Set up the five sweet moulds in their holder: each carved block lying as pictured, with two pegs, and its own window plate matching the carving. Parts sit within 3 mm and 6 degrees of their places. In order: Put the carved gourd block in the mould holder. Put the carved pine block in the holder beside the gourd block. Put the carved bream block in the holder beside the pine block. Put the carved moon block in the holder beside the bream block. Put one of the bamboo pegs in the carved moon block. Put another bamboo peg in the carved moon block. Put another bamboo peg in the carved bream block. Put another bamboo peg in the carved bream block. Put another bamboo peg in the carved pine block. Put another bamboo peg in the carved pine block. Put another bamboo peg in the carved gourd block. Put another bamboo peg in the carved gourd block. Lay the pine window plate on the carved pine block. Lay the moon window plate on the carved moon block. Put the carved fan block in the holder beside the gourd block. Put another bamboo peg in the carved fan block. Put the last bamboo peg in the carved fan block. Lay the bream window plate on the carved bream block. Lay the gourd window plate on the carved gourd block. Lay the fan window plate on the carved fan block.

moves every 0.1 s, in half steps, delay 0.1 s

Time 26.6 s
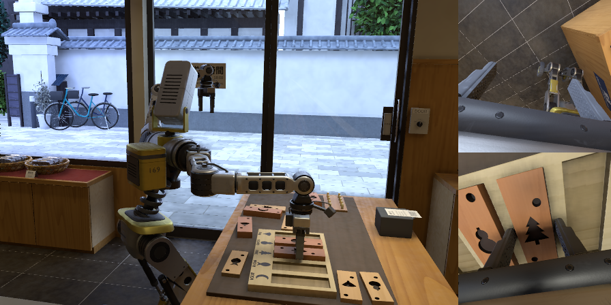C511 R552634535500600500485500401060e481582545 L470552796500600500555500416110e413528764

R511444542500514500500e516500501
R522454576500522500500e526498504
R532476604500530500500e538498506
R535494619500536500500e549498510
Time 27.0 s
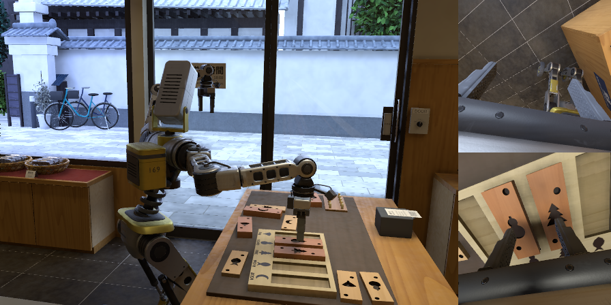C511 R556624547500600500473500404060e484581545 L470552796500600500554500416110e413528764

R536500625500538500500e556500515
R536500625500538500500
R537500623502538500500
R537500623502538500500
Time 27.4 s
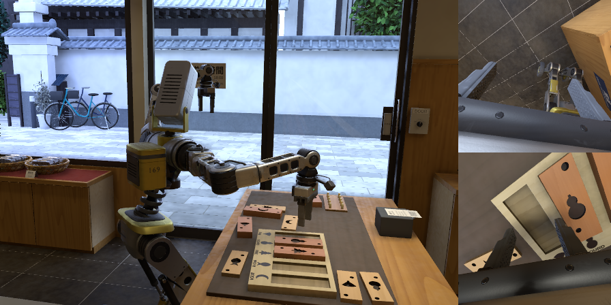C511 R564623574500600499448500415060e495581548 L470552796500600500555500416110e413528764

R537500623500536500500
R536500625500536500500
R537500623500538500500
R535500623502538500500
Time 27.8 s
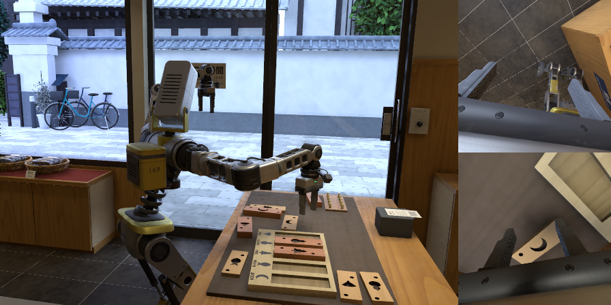C511 R572623601500600499427500432060e513580557 L470552796500600500555500416110e413528764

R535500623502538500500
R537500623500538498500e572494582 Le498500500
R537500623500538498500
R537498623500536498500
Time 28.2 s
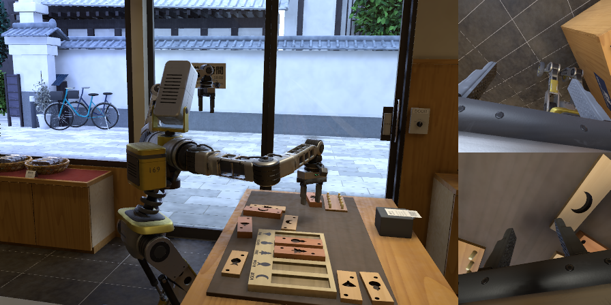C511 R580623627500600500411500455060e530580573 L470552796500600500554500416110e413528764

R537500623500536500500
R537500623500536500500
R537500623500538498500
R535500619500536498500
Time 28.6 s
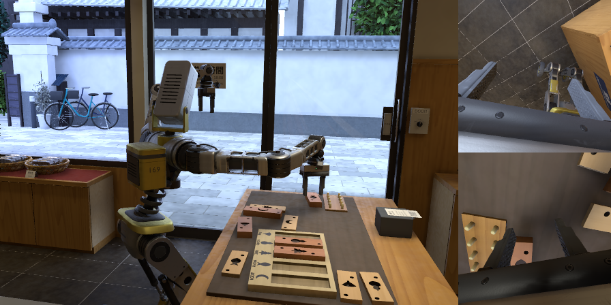C511 R588623654499600499402499480060e542579596 L470552796500600500555500416110e413528764

R532500613502532498500
R528500592502528498500
R520500564500520498500
R512500536500510500500
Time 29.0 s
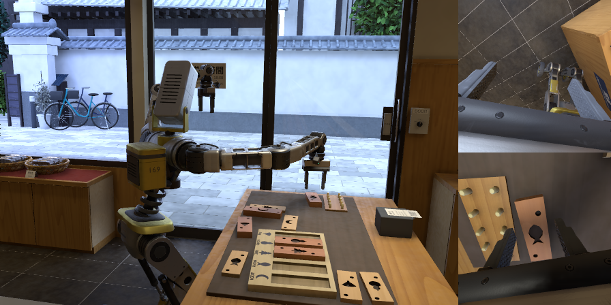C511 R594623676500600500400500503060e546578621 L470552796500600500555500416110e413528764

R506500515500504500500
hold
hold
R500516500
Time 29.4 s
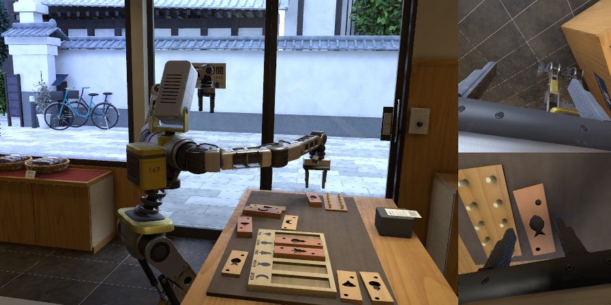C511 R595623679500600500400500507060e545577629 L470552796500600500554500416110e413528764

R500534500500498498500
R500554500
R500560500
R500554500
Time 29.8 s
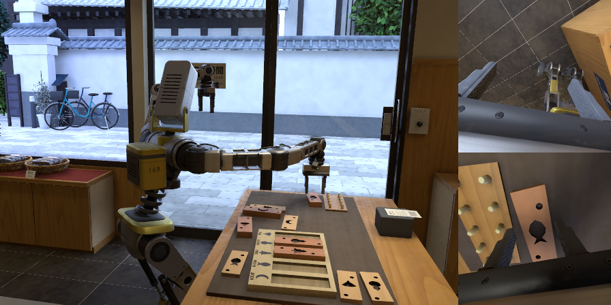C511 R595630679501600500400501506060e545581627 L470552796500600500555500416110e413528764

R500536500
R500518500
hold
hold
